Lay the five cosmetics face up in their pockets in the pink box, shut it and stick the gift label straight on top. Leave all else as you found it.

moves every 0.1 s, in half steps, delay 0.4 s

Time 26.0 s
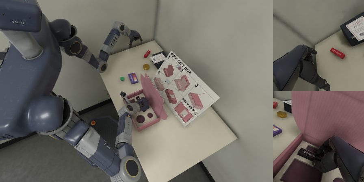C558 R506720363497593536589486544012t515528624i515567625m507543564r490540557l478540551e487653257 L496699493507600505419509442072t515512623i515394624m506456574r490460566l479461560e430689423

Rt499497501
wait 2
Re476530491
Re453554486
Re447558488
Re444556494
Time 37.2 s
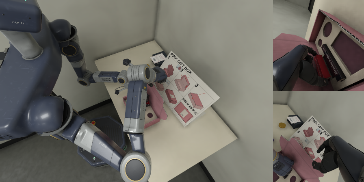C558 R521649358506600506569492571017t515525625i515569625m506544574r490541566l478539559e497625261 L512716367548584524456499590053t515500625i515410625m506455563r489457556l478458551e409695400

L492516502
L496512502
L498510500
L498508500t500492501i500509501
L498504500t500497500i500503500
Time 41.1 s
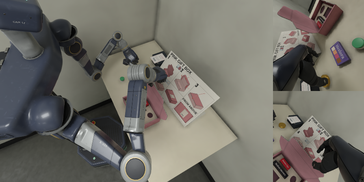C558 R521649358506600506569492571017t515525625i515569625m506544574r490541566l478539559e497625261 L492703438536592516457501590050t515498624i515409626m506457575r490460566l478461560e421694410

L500500498
hold
L498500498
hold
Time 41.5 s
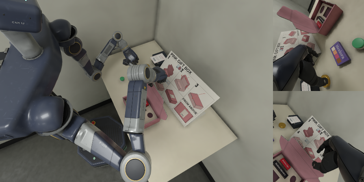C558 R521649358506600506569492571017t515525625i515569625m506544574r490541566l478539559e497625261 L493703438536592516457501590050t515498624i515409626m506457575r490460566l478461560e421694409

hold
L500498500
L506496498500502498500
L520492495500504496500
L534488493498508494500e509494524
L544486490498510492500e511490534
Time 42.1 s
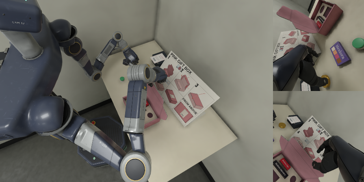C558 R521649358506600506569492571017t515525625i515569625m506544574r490541566l478539559e497625261 L493704438536592516457501590050t515498624i515409626m506457575r490460566l478461560e421694409

L552482488498510490500e514488537
L557482485496512490500e516486545
L557484485496512492500e516482553
L556490488496512494500e515476557
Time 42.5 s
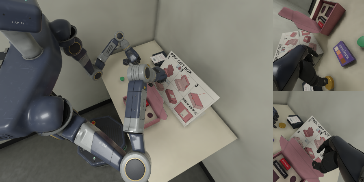C558 R521649358506600506569492571017t515525625i515569625m506544574r490541566l478539559e497625261 L499702436540591514461503592050t515498624i515409626m506457575r490460566l478461560e423693414

L550496492496510498500e513472562
L542504498496506502500e509468566
L532516507496504506500e503464566
L521524519498500508500e499460564
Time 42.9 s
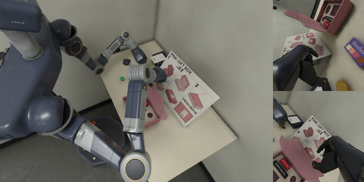C558 R521649358506600506569492571017t515525625i515569625m506544574r490541566l478539559e497625261 L512698433546589508469508595050t515498624i515409626m506457575r490460566l478461560e426689425

L511530530501494512500e495458560
L502536540501490514500e492458556
L494538546501488514500e490458550
L488536551501488514500e490460544
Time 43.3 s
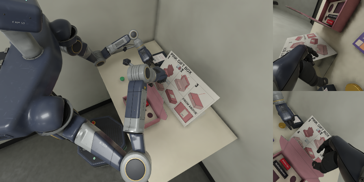C558 R521649358506600506569492571017t515525625i515569625m506544574r490541566l478539559e497625261 L521701434542591503473509596050t515498624i515409626m506457575r490460566l478461560e427681440

L484532551503488512500e492464536
L484528545504488510500e491470528
L486520537502490508500e493478520
L489510523502494504500e497486514
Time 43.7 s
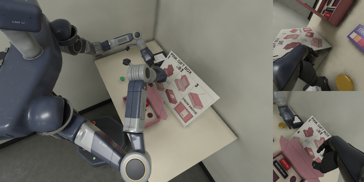C558 R521649358506600506569492571017t515525625i515569625m506544574r490541566l478539559e497625261 L521710443532595506465505594050t515498624i515409626m506457575r490460566l478461560e425671451

L492504510502496502500
hold
hold
hold
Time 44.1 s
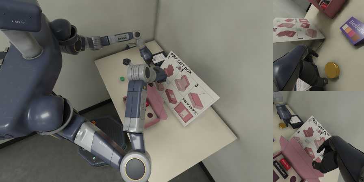C558 R521649358506600506569492571017t515525625i515569625m506544574r490541566l478539559e497625261 L518716453524597510457501590050t515498624i515409626m506457575r490460566l478461560e423667456

hold
hold
L498496496
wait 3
R463522520498492494500t500491500i500508500
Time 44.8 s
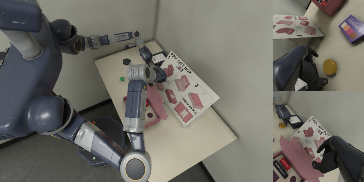C558 R521649358506600506569492571017t515525625i515569625m506544574r491541566l478539559e497625261 L517716454523597511456500590050t515498624i515409626m506457575r490460566l478461560e423667457

R430544541493484488500t500487500i500512500e515504531
R416550548491480486500e520502543
R418548548491482486500e522504553
R422550551491482486500e523504571
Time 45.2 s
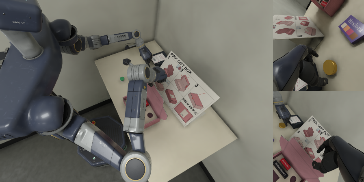C558 R518651360508600505568491573019t515523625i515571625m506544574r490541566l478539559e498625262 L517716454523597511456500590050t515498624i515409626m506457575r490460566l478461560e422667457

R426552553491480486500e521508577
R430556555491480486500e516512589
R435558559491482488500e512514594
R443558563493482488500e502516598
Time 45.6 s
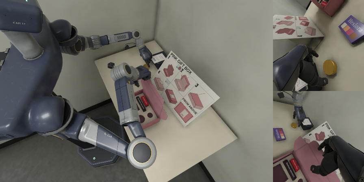C558 R501663371518598500555490583035t515512625i515581625m506544574r490541566l478539559e503626275 L517716454523597511456500590050t515498624i515409626m506457575r490460566l478461560e422667457

R447560566493480486500e496522594
R453562568491480486500e490522593
R457562568491480488500e480520593
R459562570493480488500e476522585
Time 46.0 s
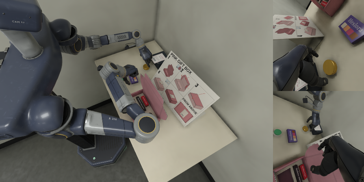C558 R487676385528596497542491590035t515512625i515581625m506544574r490541566l478539559e505628296 L517716454523597511456500590050t515498624i515409626m506457575r490460566l478461560e423666456

R461562572493482488500e470524583
R463562572493482486500e464522582
R465564572493480486500e459526574
R467564566493482488500e457526566
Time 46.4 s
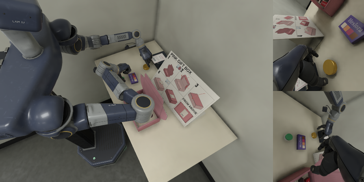C558 R477690401538592495526494596035t515512625i515581625m506544574r490541566l478539559e501633317 L517716454523597511456500590050t515498624i515409626m506457575r490460566l478461560e423666457

R472562555496486490500e458522556
R482562535498490494500
R493556516
R498534502
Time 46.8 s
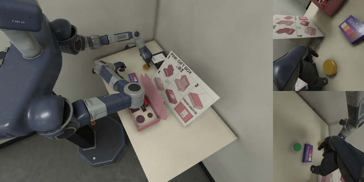C558 R470704417548588496512498599035t515512625i515581625m506544574r490541566l478539559e492638335 L517716454523597511456500590050t515498624i515409626m506457575r490460566l478461560e423666457

hold
hold
hold
hold
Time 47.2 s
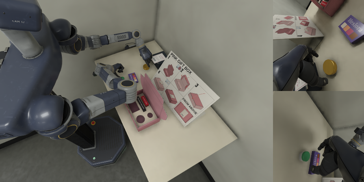C558 R468716422550586496508500600035t515512625i515581625m506544574r490541566l478539559e486644339 L517716454523597511456500590050t515498624i515409626m506457575r490460566l478461560e423666457

hold
R498518496500498500500t500505499i500497500
R498538496t501510499i501492500m500500498r500500498l501500499
R498540496498500500500t500505500i500497500m499500500r499500500l501500500e488516505
R498534496t500499500m500500501e490510506
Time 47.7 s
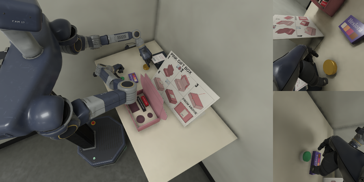C558 R468716422550587497508499600035t515512625i515581625m506544574r490541566l478539559e486644339 L517716454523597511456500590050t515498624i515409626m506457575r490460566l478461560e423666457

R498526498i499503500m500500501r500500501l500500501
R498520498t500497500
hold
R498502496
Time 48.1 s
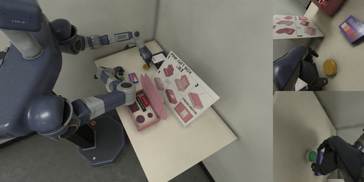C558 R467724422550587496507500600027t515518624i515577625m506544574r490540566l479539559e484648340 L517716454523597511456500590050t515498624i515409626m506457575r490460566l478461560e423666457

hold
Rt500505500i500495500
hold
Rt500505500
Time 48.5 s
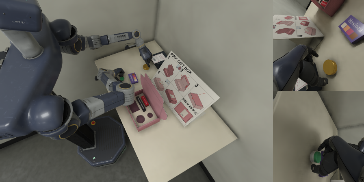C558 R467727422550587496507500600031t515515624i515578625m506544574r490541566l479539560e483649340 L517716454523597511456500590050t515498624i515409626m506457575r490460566l478461560e423667457

Rt500504500i500496500
Rt500504500i500496500
Ri500496500
Rt500504500i500496500
Rt500502500
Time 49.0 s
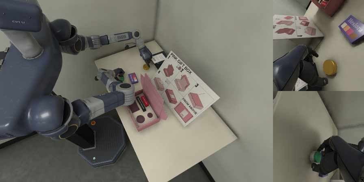C558 R467727422550587496507500600024t515520624i515574625m506544574r490541566l479539560e483649340 L517716454523597511456500590050t515498624i515409626m506457575r490460566l478461560e423667457

Rt500509498i501491498m500500498r500500498l500500498
Rt501515496i502485496m500500497r500500497
R500488498t501516496i502484496m500500497l501500497
R500468498t501517496i502483496m500500497r500500497
R498446498m500500497r500500497l501501497
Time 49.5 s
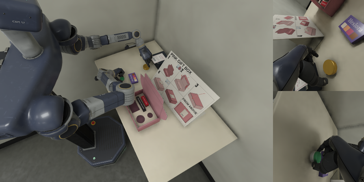C558 R467727422550587496507500600019t515523624i515571625m506544574r490541566l479539559e483649340 L517716454523597511456500590050t515498624i515409626m506457575r490460566l478461560e423667457

R498426498t502517496m500500497e518460499
R498436498m500500497r500500497l500500498e516462499
R498468498m500500497l500500498
Rm500500497r500500497l500500498
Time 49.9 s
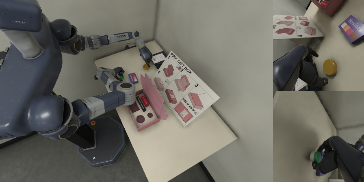C558 R468720422550587496507500600018t515524624i515569625m506544570r490540562l479539556e485647339 L517716454523597511456500590050t515498624i515409626m506457575r490460566l478461560e423667457

hold
Rm500500497r499501498l500501498
R509494474
R523484433
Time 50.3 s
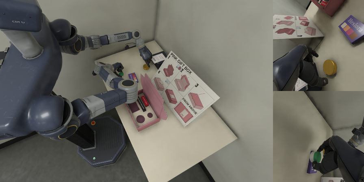C558 R467712422550587496507500600018t515524624i515569625m506544565r491540558l479540553e487642339 L517716454523597511456500590050t515498624i515409626m506457575r490460566l478461560e423667457

R534478406m500501499r500501499l500501499e553482422
R540478398e550474416
R538478398e544476410
R536478400r500502499e536476406
R538478402e530470401
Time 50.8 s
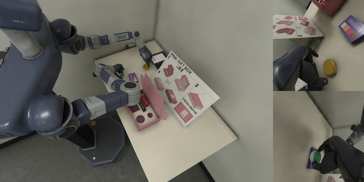C558 R471710413550587496507500600018t515524624i515569625m506544563r490541557l478541551e495640329 L517716454523597511456500590050t515498624i515409626m506457575r490460566l478461560e423666457

R540480400e521466395
R544482402e513462389
R550484404e501458388
R554486408e491454386
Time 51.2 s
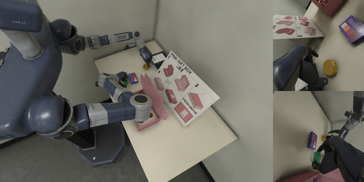C558 R480705391550587497507500600018t515524624i515569625m506545562r490543556l478542551e503634307 L517716454523597511456500590050t515498624i515409626m506457575r490460566l478461560e423667457

R560490411e481448387
R568494417e471446393
R575500425e466452411
R577506431e467456427
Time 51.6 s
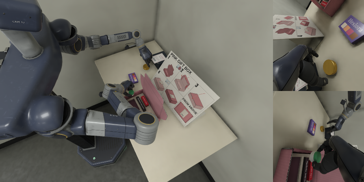C558 R491701370550586497507500600018t515524624i515569625m506545562r490543556l478542551e504625281 L517716454523597511456500590050t515498624i515409626m506457575r490460566l478461560e423667457

R577512437e470468445
R564526449e478494461
R537542470502500500500e489526476
R515552485
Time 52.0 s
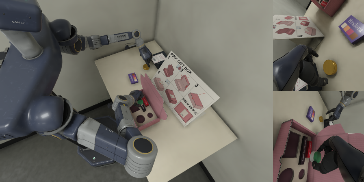C558 R507701352550587496507500600018t515524624i515569625m506545562r490543556l478542551e497615261 L517716454523597511456500590050t515498624i515409626m506457575r490460566l478461560e423666456

R504554494
R498542498
R498518500
R498502500
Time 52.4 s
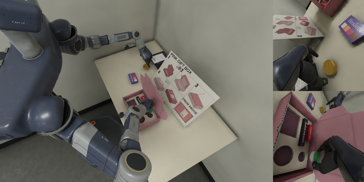C558 R519708343550587497507499600018t515524624i515569625m506545562r490543556l478542551e494619255 L517716454523597511456500590050t515498624i515409626m506457575r490460566l478461560e423667457

hold
hold
hold
R498506500502500498500
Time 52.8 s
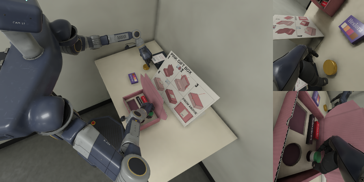C558 R519715343550587497507499600018t515524624i515569625m506545562r490543556l478542551e493625254 L517716454523597511456500590050t515498624i515409626m506457575r490460566l478461560e423667457

R496514500502500496500
R496516500
R498514498
R498512498
R498510500t501513497i502488497
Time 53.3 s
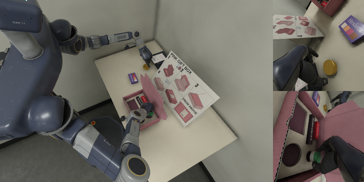C558 R519717343551586498507499600018t515524624i515569625m506545562r490543556l478542551e492629253 L517716454523597511456500590050t515498624i515409626m506457575r490460566l478461560e423667457

R498506500t500504499i500496499
Rt500499500i500501500
Rt500498500i500502500
Rt500497500i500503500
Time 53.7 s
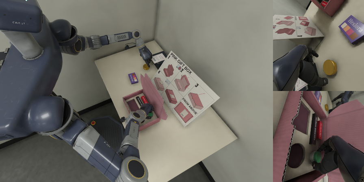C558 R519720343551586498507499600018t515524624i515569625m506545562r490543556l478542551e492632253 L517716454523597511456500590050t515498624i515409626m506457575r490460566l478461560e423667457

Rt500496500i500504500
Rt500496500m500499505r500498504l500499504
Rm500499506r500499503l500499503
Ri500501500m500501507r500498507l501498506
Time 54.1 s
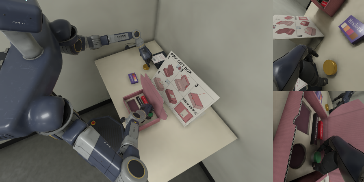C558 R519720343551586498507499600021t515522624i515572625m506545562r490543556l478542551e492632253 L517716454523597511456500590050t515498624i515409626m506457575r490460566l478461560e423667457

Rm500500506r500499504l500500503
Rm500500505r500500504l500500503
Rm500499504r500500502l500500502
Rr500500502
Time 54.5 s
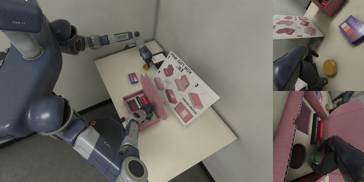C558 R519720343551586498507499600026t515518624i515575625m506544567r490542559l478541554e492632253 L517716454523597511456500590050t515498624i515409626m506457575r490460566l478461560e423667457

R498496498 L498502498t500497500i500502499
R498478498r500499502l500500501 L498520498t500495500i500502500m500500499
R498456498 L498538498500502500500t500489500i500508500m500500497r500500498l501500498
R498436496 L498542498t500499500i500501500m500500499r499500500l501500500
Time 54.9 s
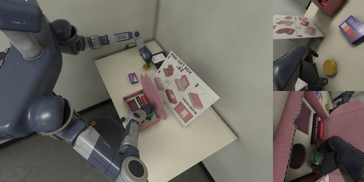C558 R519720343551586498507499600027t515518624i515576625m506544574r490541564l478540558e492632253 L517716454523597511456500590050t515498624i515409626m506457575r490460566l478461560e423667457

R498422490 L498536498m500500501r500500501
R495414476500502504500l501499501 L498528500r500500501l500500501
R493414468500504504500 L498522500
R495446476e479438489 L498510498t500501500
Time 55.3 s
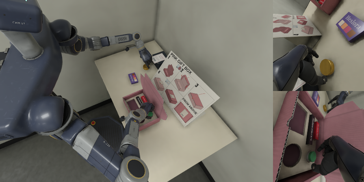C558 R519711343552586498507499600027t515518624i515576625m506543574r490540566l478540559e493624253 L517723454523597511457500590039t515490624i515415626m506457573r490460565l479461559e423669455

R498482490500502502500e487500483
R500500498e491534478
R500502500500500500500e491542478 L500500498
Re487546475
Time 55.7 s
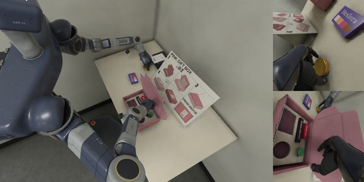C558 R518695338550587497509499600027t515518624i515576625m506544574r490540566l479539560e488604250 L517728454523597511457500590045t515494624i515412625m506457574r490460566l479461560e424670453

Re485550477
Re483552477
Re481556479
Re479558481
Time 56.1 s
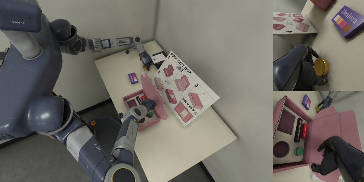C558 R518695338549587497509499600027t515518624i515576625m506544574r490540566l479539560e486613245 L518728454523597511457500590045t515495624i515412625m506457574r490460566l479461560e424670453

Re479558487
Re475566489
Re472572493
Re470572497
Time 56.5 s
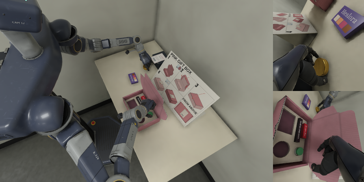C558 R518695338549587497509499600027t515518624i515576625m506544574r490540566l479539560e481626240 L517728454523597511457500590045t515495624i515412625m506457574r490460566l479461560e424670453

Re468574503
Re464578510
R498498500e465578516
Re463576522
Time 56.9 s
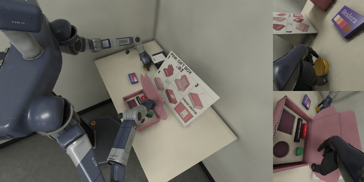C558 R518695338549587496509499600027t515518624i515576625m506544574r490540566l479539560e475641238 L517728454523597511457500590045t515495624i515412625m506457574r490460566l479461560e424670453

Re461574528
Re461572534
Re462570540
R498486494e470554535 Lt500495500i500506500
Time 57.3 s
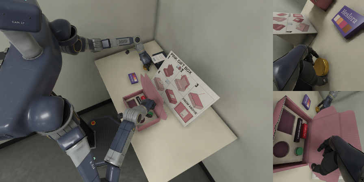C558 R518695338549587497509499600027t515518624i515576625m506544574r490540566l479539560e466658241 L517728454523597511457500590045t515495624i515412625m506457574r490460566l479461560e424670453

R497450476500502502500e496510508
R494418460498504504500 Lt500495500
R494406454498504506500 Lt500496500i500505500
R498404458498504508500 Lt500496500i500505500
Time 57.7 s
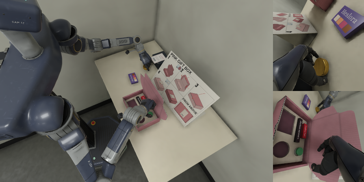C558 R518694337549587497509499600027t515518624i515576625m506544574r490540566l479539560e458673249 L517728454523597511457500590044t515494624i515413625m506457574r490460566l479461560e424670453

R507402466500506508500 Lt500496500i500505500
R517402479500508510500 Lt500500501i500501500
R536408498503508512500e574422507 Lt500493500i500507500m500500499r500500499l500500499
R553420520505506512500e575426519 L498492500t501486498i502513498m500500497r500500497l501500497
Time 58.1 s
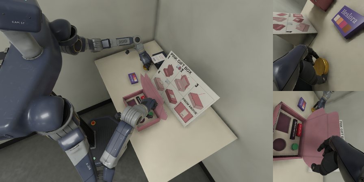C558 R517675328545589494512500599027t515518624i515576625m506544574r490540566l479539560e464664244 L517728454523597511457500590035t515489624i515420625m506457574r490460566l479461560e424670453

R568442539507506512500e574440539 L498474500t501482497i502517497
R576468551509506514500e566458551 L498452500m500500497r500500497e497484516
R582494550509506514500 L498432498t501482498i501518497m500500497r500500497l501500497e497476520
R584518536509506514500 L498428498m500500497e499476518
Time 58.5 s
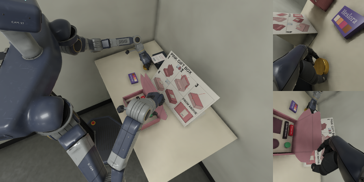C558 R525655328537593494517499598027t515518624i515576625m506544574r490540566l479539560e479648245 L517727454523597511457500590033t515487625i515422626m506457573r490460565l479461558e424670453

R574548507509506516500 L498456498m500500497r500500497e503484512
R561572479509504516500 L498486498m500500497r500500497l500500498
R546584458509502512500
R532586447506500510500 Lm500500497r500499498l500499498
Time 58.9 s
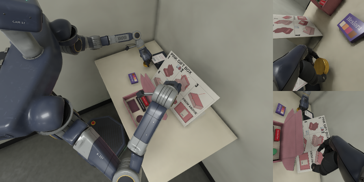C558 R543652339526597498522496597027t515518624i515576625m506544574r490540566l479539560e491642256 L517715454523597511457500590032t515487624i515422625m506456569r490460561l479461555e423666457

R523586441504500510500
R519584439504500510500
R517584439504500510500e480526495 Lm500499498r499499499l500499499
R517584439504500510500
